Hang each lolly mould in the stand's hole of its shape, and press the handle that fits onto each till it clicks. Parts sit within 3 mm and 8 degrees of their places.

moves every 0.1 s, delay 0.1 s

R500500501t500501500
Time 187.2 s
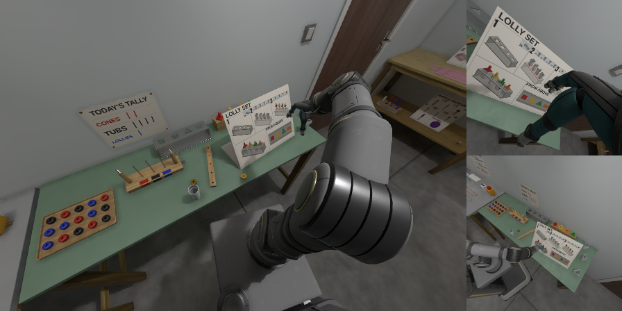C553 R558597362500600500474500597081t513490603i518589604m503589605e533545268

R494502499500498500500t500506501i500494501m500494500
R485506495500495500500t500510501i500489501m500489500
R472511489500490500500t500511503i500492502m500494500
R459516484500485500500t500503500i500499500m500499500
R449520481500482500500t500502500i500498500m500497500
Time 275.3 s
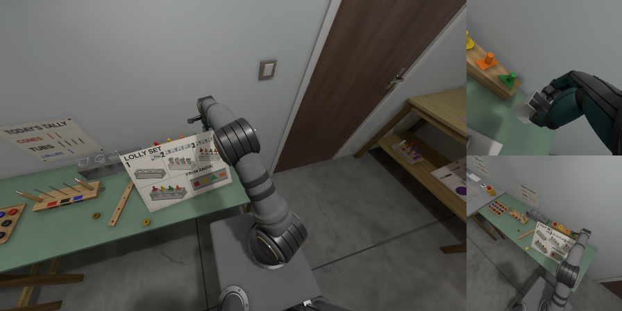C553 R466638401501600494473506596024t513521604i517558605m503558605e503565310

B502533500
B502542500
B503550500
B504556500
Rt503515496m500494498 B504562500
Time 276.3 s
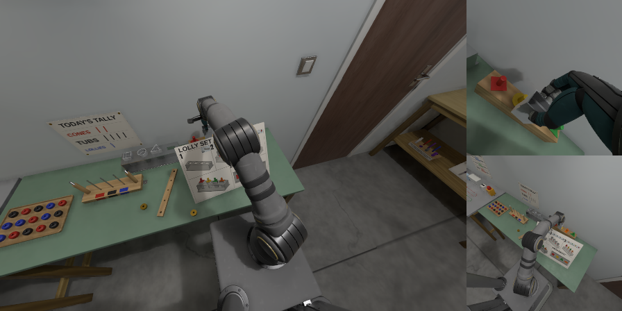C553 R467638401501600494473506596024t514521604i517558605m503558605e507565311

B504569500
B504566500
B504561500
B504554500
B503547500
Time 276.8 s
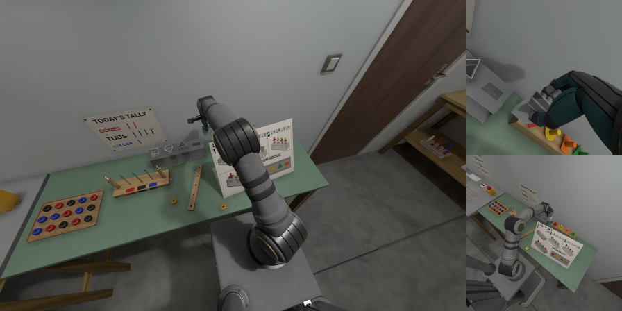C553 R467638401501600494473506596024t514521604i517558605m503558605e507565311

B502539500
B502530500
B501519500
B501510500
hold
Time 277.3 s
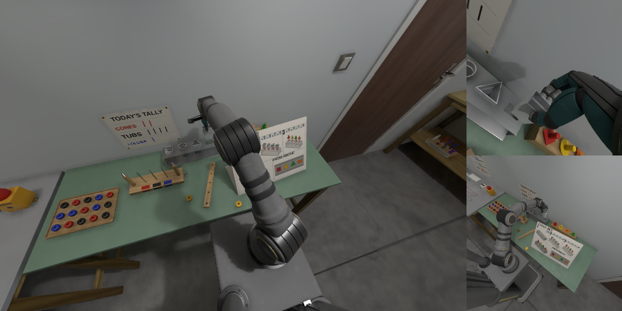C553 R467638401501600494473506596024t514521604i517558605m503558605e505565311

hold
hold
hold
R499513504500498501500t499515496i500490497
R498527508499496501500
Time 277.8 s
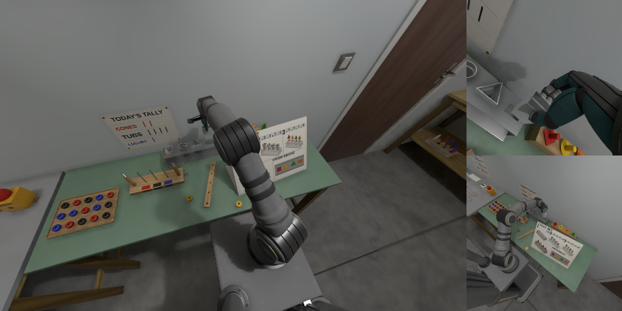C553 R467638401501600494473506596024t514521604i517558605m503558605e504565311

R498540511499495501500
R497545511499495501500
R498546507
R499545504
R500538501
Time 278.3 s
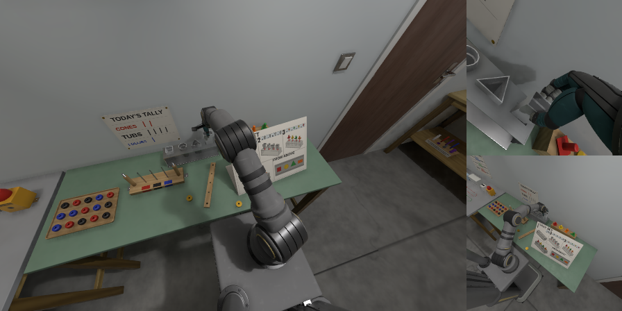C553 R466655405500600493468507594024t512521604i518557605m503558605e503572318

R501530500
R501521500
R501516500
R501510500
hold
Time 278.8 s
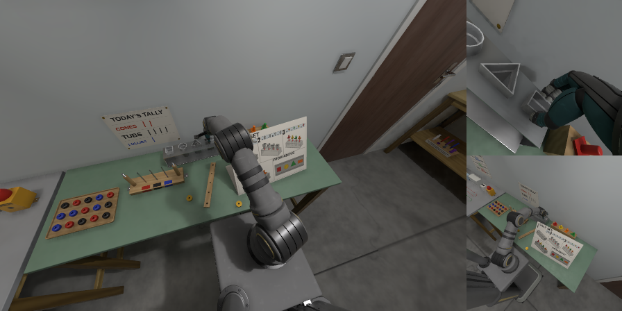C553 R466666405500600493468507594024t512521604i518557605m503558605e502578321

hold
Rt502516496
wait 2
Rt501508498i500495499m500497499
Rt499500500i500499500m500499500
Rt500499500i500501500m500501500
Rt500499500i500502500m500502500
Rt500499500i500502500m500503500
Rt500498500i500503500m500503500
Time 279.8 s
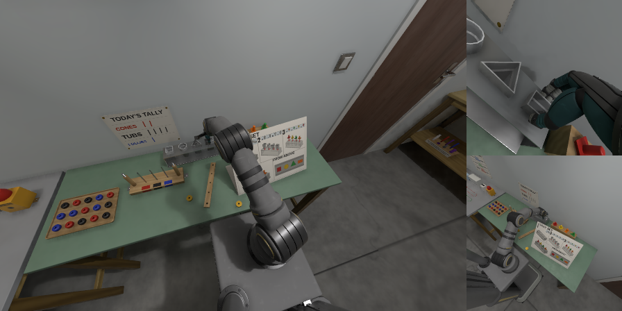C553 R466667405500600493467506594028t512519604i518559605m503559605e502578322

Rt500493500i500507500m500507500
hold
Ri500505500
hold
hold
hold
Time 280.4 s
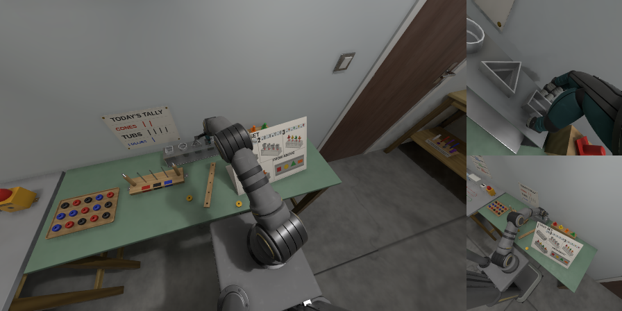C553 R466667405500600493467506594042t512512604i518566605m503567605e502578322

R500499500
hold
R501491500
R501478500
R506463502501502500500
R515453505502505500500
R529457510502508500500
R544471516502509500500
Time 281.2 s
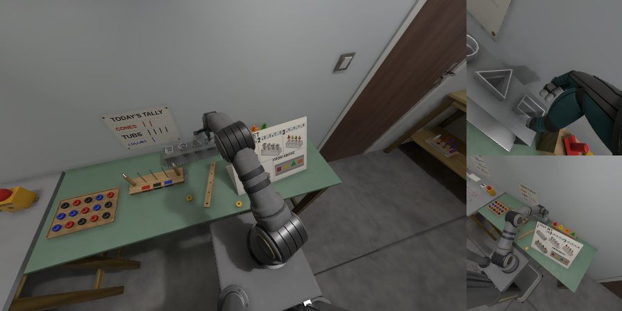C553 R467657406500600494469505595043t512512604i518567605m503567605e503574319

R555485521502509500500
R561495523501508499500
R562498523501508499500
R563499523502508499500
R563500523502508500500
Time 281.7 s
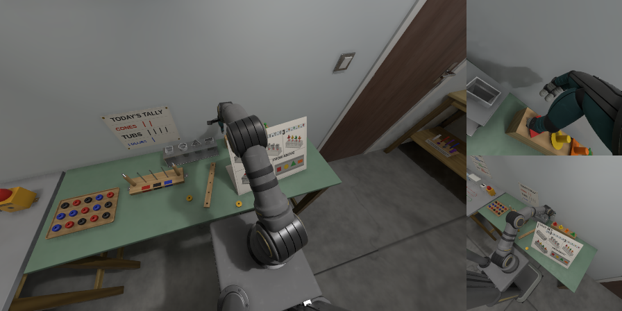C553 R485650413500600497480503598043t512512604i518567605m503567605e511570320

R562500522502508500500
R555500520502507500500
R544499516502505500500
R529500511
R516500506501502500500
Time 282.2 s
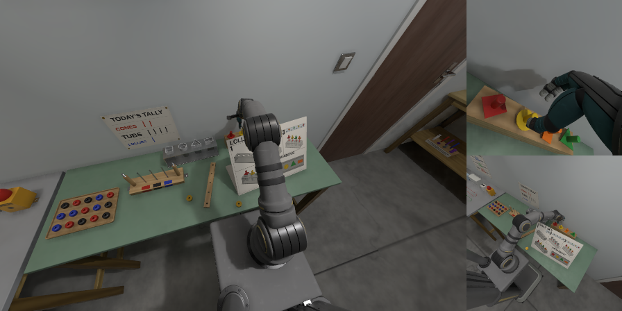C553 R511650422500600499491501600043t512512604i518567605m503567605e520572325

hold
hold
R500499500
hold
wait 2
R499513500t501502500
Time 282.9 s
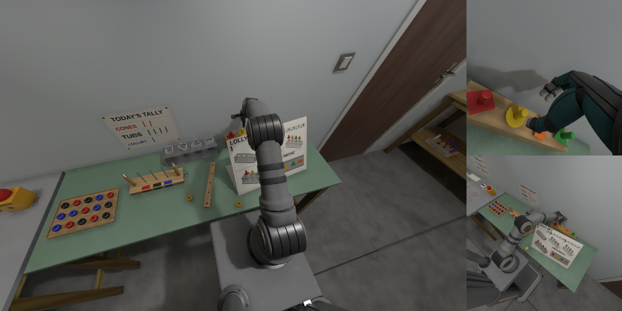C553 R515650424500600500493500600043t512512604i518567605m503567605e522572326

R498527499t501506500i500497500m500499500
R498538499t500503500i500498500m500498500
R499540499t500503500i500498500m500499500
R500535500t500509499i500494500m500496500
R501528500t500501500i500499500m500499500
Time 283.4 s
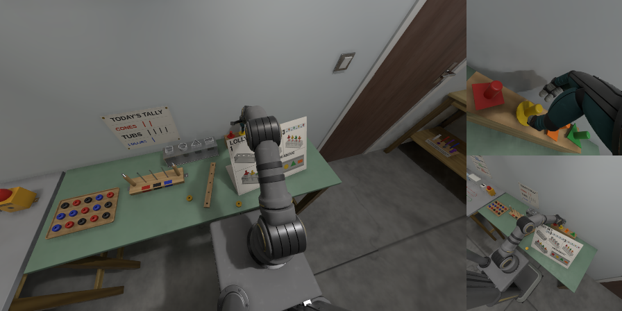C553 R515660424500600500493500600037t513515604i518565605m503566605e522576328

R501517500t500498500m500499500
hold
hold
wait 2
Rt500505500i500495500m500495500
Rt500511500i500489500m500489500
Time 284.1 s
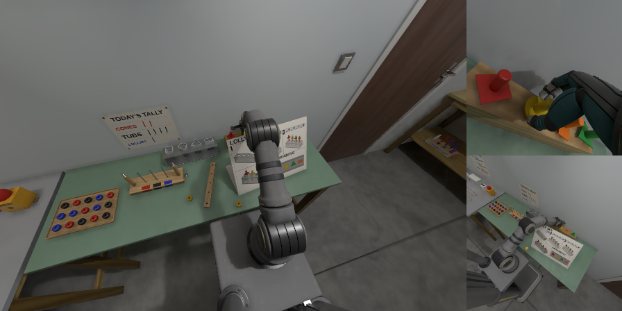C553 R515667424500600500493500600036t513516604i518564605m503564605e522580330

Rt500511500i500489500m500488500
Rt500502500i500499500m500499500
Rt501510497i500494498m500497499
Rt500502500i500496500m500496500
Ri500497500m500496500
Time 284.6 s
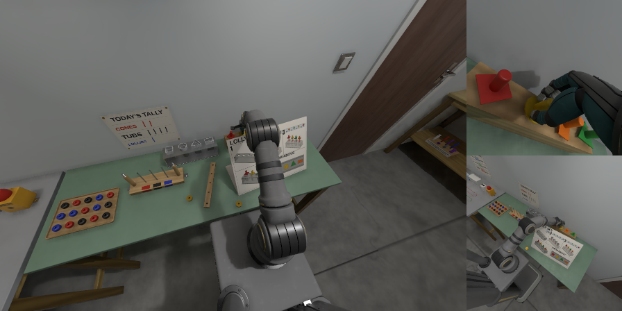C553 R515667424500600500493500600018t513525604i518555605m503555605e522580330

Rt500496501m500501500
Rt501509497i500496498m500499499
Rt502518493i499490496m501494497
R500494500t501514495i499492497m501494498
R500484500t501513496i499491497m500493498
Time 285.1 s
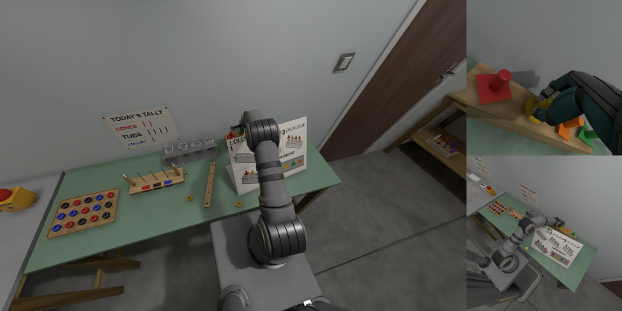C553 R515667424500600500493500600008t513530603i518550604m503552605e522580330

R500471500t501514495i500490497
R500461500
R501460500t501516494m501492497
R501464500499500499500
R501474500t501514495
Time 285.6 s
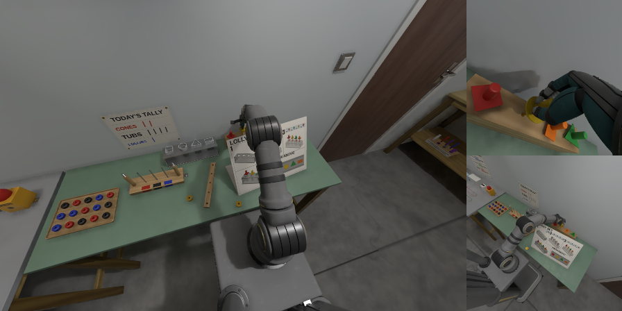C553 R514656424500600500493500600006t513531603i518547604m503552605e522575327

R500484500
R500493500500500500500t500512496i499494498
Rt500511496i499495498m500493497
hold
Rt500510497i499496499
